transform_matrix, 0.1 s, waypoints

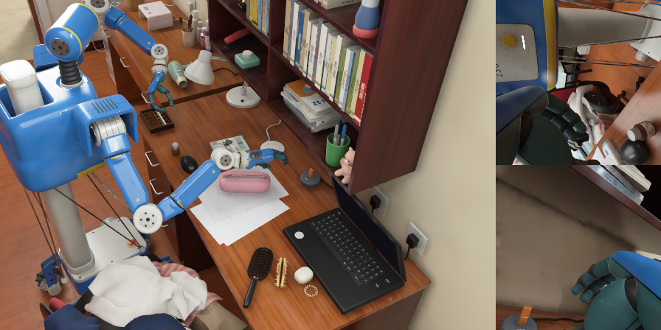R 565 -515 169, 65 -2 -76, 61 -58 54, 49, tips 15 14 124, 21 79 126, 4 79 125. L 400 8 187, 18 -72 -67, 98 17 7, 37, tips 15 -21 124, 21 -72 125, 4 -73 125. Camera -346 -1575 1399, 44 60 -66, 81 -59 1
right matrix: 0.449 0.608 0.655 0.565 0.815 -0.579 -0.021 -0.515 0.366 0.543 -0.756 0.169; gripper: 0.049; thumb: 0.015 0.014 0.124; index: 0.021 0.079 0.126; middle: 0.004 0.079 0.125
left matrix: -0.064 0.982 0.178 0.400 0.676 0.174 -0.717 0.008 -0.735 0.074 -0.674 0.187; gripper: 0.037; thumb: 0.015 -0.021 0.124; index: 0.021 -0.072 0.125; middle: 0.004 -0.073 0.125

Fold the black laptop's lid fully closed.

right matrix: 0.527 0.537 0.659 0.583 0.790 -0.594 -0.148 -0.552 0.312 0.599 -0.737 0.183
left matrix: -0.169 0.949 0.266 0.402 0.605 0.313 -0.732 0.016 -0.778 0.037 -0.628 0.201; thumb: 0.016 -0.021 0.124; middle: 0.005 -0.073 0.125
